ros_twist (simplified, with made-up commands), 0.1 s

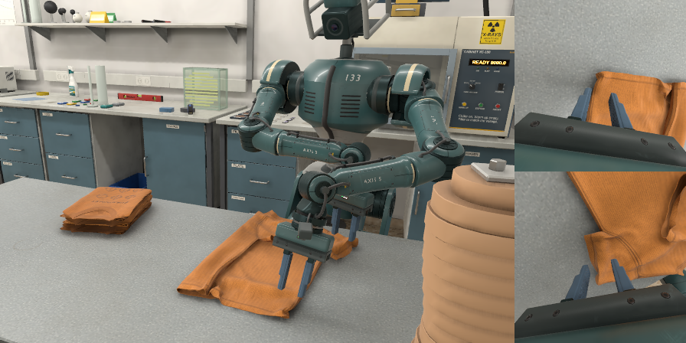R 334 149 857, -1 -6 -100, -14 -99 6, 39. L 616 148 849, 31 -5 -95, 11 -99 9, 33. Base. Camera 1231 451 1302, -81 -51 -29, -54 84 2

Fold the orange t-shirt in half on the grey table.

right_twist: {linear: {x: 0.003, y: 0.006, z: -0.071}, angular: {x: 0.00, y: 0.00, z: 0.00}}
right_gripper: {position: 0.039}
left_twist: {linear: {x: 0.003, y: -0.003, z: -0.056}, angular: {x: 0.00, y: 0.00, z: 0.00}}
left_gripper: {position: 0.033}
cmd_vel: {linear: {x: 0.000, y: 0.000}, angular: {z: 0.00}}
